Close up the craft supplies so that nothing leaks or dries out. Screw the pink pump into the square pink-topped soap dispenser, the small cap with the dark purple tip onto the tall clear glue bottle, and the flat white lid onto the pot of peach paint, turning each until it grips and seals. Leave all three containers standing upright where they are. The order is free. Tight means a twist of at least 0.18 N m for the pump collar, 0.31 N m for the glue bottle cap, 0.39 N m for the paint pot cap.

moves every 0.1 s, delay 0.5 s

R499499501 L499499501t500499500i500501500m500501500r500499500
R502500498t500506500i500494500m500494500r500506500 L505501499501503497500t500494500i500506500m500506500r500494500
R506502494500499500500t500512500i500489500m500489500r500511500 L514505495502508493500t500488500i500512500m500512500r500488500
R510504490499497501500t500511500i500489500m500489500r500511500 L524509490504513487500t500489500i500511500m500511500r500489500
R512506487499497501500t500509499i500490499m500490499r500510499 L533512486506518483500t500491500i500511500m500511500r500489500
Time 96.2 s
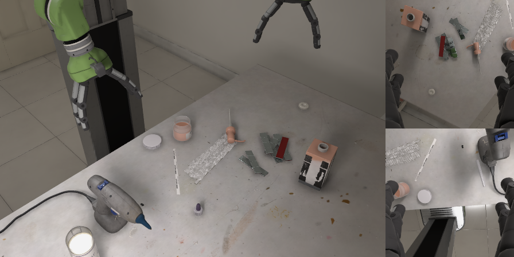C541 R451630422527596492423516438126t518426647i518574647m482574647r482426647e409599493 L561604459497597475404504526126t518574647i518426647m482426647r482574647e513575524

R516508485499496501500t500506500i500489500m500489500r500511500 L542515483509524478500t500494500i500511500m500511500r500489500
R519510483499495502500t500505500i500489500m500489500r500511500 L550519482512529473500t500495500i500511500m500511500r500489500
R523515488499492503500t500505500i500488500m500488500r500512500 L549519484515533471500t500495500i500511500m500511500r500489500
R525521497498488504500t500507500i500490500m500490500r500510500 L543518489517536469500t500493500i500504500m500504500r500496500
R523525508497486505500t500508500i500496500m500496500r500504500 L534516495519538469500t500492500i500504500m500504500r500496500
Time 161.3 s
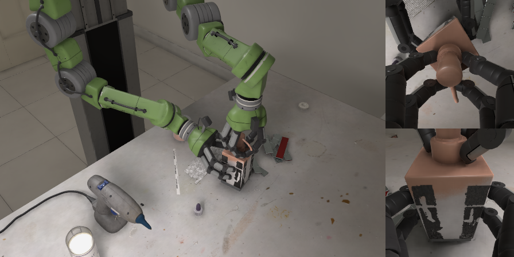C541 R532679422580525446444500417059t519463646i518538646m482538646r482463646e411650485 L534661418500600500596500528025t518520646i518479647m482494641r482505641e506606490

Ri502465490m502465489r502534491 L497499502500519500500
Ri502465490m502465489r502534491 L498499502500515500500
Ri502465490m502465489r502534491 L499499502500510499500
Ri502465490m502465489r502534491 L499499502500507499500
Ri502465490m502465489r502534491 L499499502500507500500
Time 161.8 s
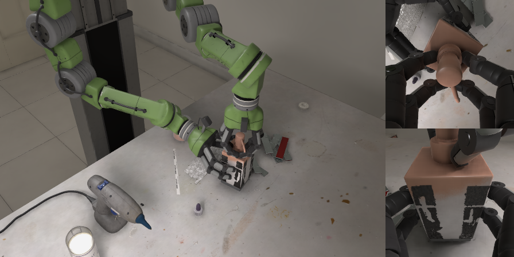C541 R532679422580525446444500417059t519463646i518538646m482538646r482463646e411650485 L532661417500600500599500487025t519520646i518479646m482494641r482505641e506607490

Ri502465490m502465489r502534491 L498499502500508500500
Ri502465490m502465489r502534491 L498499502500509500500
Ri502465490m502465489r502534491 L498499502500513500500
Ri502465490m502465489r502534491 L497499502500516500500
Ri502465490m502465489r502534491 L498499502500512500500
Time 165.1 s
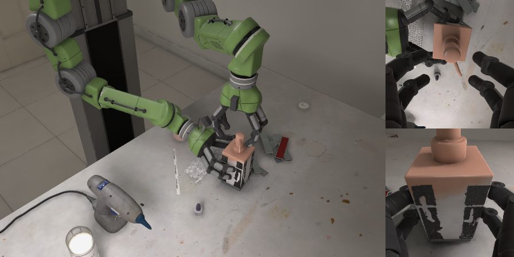C541 R532679422580526446445500417059t519463646i518538646m482538646r482463646e411650485 L530646419501600497589497455057t518536646i518463647m482464646r482535647e504604492

R545496501i502465490m502464489r502534491e541494487 L499494514489495499500
R548498501i502465490m502464489r502534491e544493488 L499497509494498499500
R548499502i502465490m502464489r502534491 L499498505
R548499503i502465490m502464489r502534491 Lm500499500
R548499503500499501500i502465490m502464489r502534491 L499500501500500500500
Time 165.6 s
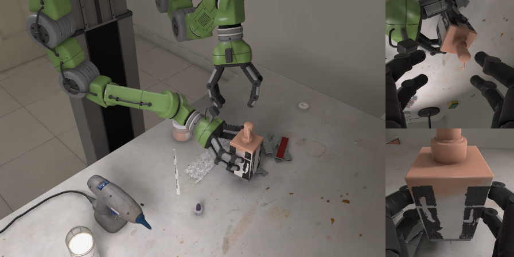C541 R538670423581525446445500417059t519463646i518538646m482538646r482463646e416650483 L529631432513591462596478481066t518542647i518459647m482459647r482541647e498620514

R546499503i502465490m502464489r502534491
R543501502i502465490m502464489r502534491
R536506502i502465490m502464489r502534491
R526510501i502465490m502464489r502534491
R515514501501499500500i502465490m502464489r502534491
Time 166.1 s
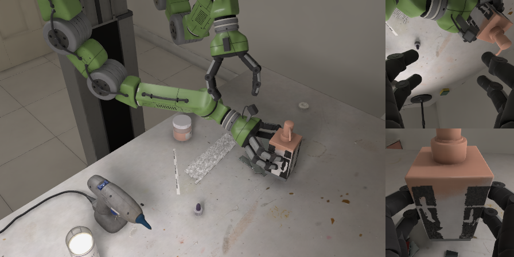C541 R564670423580525446444500417059t519463646i518538646m482538646r482463646e440645477 L529629436517586452596475488080t518548647i518452647m482452646r482548647e496625520

R505515502i502465490m502464489r502534491
R499514501i502465490m502464489r502534491
R499511501i502465490m502464489r502534491
R499507500i502465490m502464489r502534491
Ri502465490m502464489r502534491
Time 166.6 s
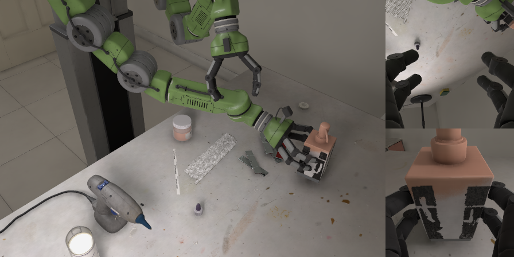C541 R587673424581525446445499417059t519463646i518538646m482538646r482463646e465635473 L529629436517586452596475488080t518548647i518452647m482452647r482548647e496625520

Ri502465490m502464489r502534491
Ri502465490m502464489r502534491
R498501500i502465490m502464489r502534491
Ri502465490m502464489r502534491
Ri502465490m502464489r502534491
